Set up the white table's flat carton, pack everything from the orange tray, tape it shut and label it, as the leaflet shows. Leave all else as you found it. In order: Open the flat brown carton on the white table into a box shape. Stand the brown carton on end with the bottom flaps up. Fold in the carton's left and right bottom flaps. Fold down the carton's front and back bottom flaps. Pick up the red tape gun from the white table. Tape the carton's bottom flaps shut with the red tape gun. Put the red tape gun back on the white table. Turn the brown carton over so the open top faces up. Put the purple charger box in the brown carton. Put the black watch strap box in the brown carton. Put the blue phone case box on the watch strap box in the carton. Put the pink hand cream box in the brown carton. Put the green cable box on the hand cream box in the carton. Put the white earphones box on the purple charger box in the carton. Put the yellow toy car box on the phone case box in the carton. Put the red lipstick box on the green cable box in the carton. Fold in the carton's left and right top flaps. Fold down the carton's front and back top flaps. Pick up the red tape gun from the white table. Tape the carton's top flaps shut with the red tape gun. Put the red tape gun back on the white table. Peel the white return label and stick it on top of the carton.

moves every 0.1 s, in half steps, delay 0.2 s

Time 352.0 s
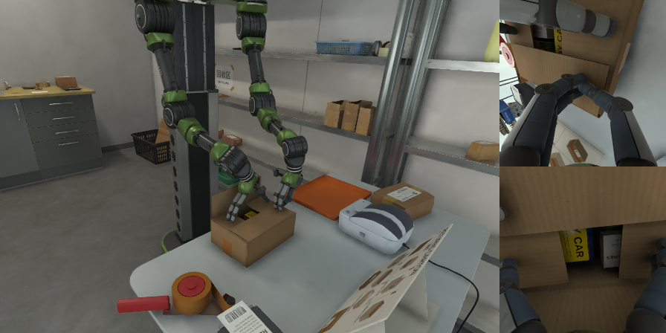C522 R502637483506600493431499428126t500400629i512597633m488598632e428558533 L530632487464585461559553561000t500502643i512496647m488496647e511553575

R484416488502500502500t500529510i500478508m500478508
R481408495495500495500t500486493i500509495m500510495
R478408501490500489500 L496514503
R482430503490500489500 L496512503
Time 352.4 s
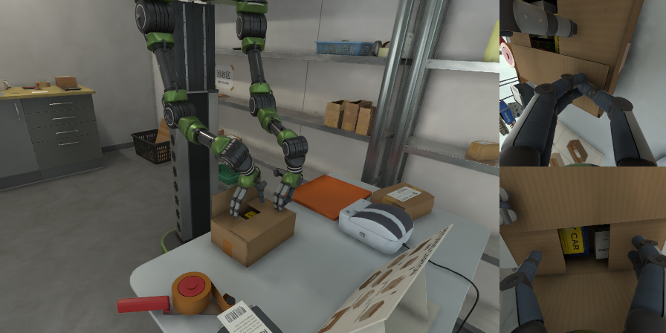C522 R501628481503600497431500428124t500432646i512574645m488573645e428558532 L530632486463585462559553561000t500502643i512496647m488496647e511553575

R490458501
L496514503
hold
hold
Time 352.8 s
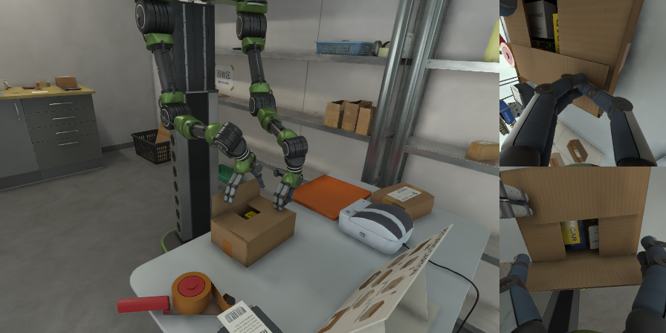C522 R498615481509599492431500428126t500411637i512588639m488587638e423561536 L530632486464585461559553561000t500502643i512496647m488496647e511553575

hold
R494474499495500495500
R488452500491500491500
R477442511488502490500
R469448527491502491500
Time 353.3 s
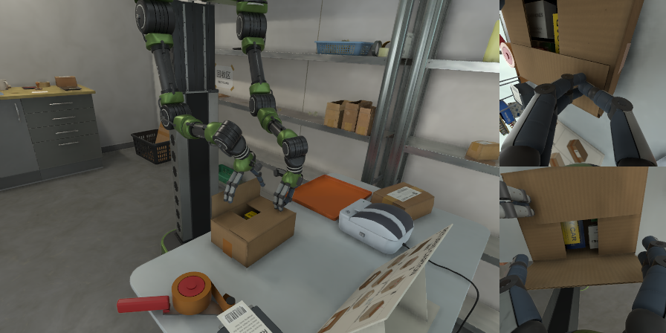C522 R498614481510599491431500428126t500411637i512588638m488587638e422561537 L530632486464585462559553561000t500502643i512496647m488496647e511553575

R460468546493506493500
R454486559497508496500
R451500570500508498500
R453510567500508500500
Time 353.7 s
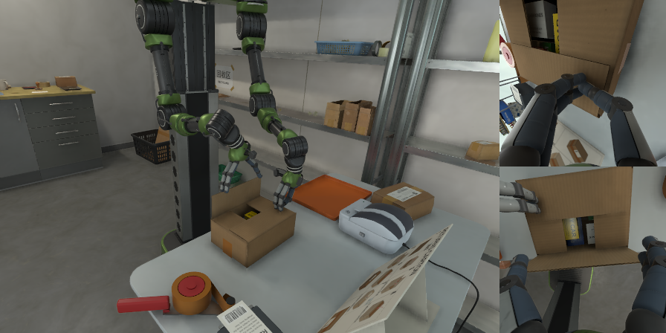C522 R494606483514598486430500429126t500411637i512588638m488588638e417563543 L530632486464585461559553561000t500502643i512496647m488496647e511553575

R467530551500506500500
R482548531
R506554501
R525550478
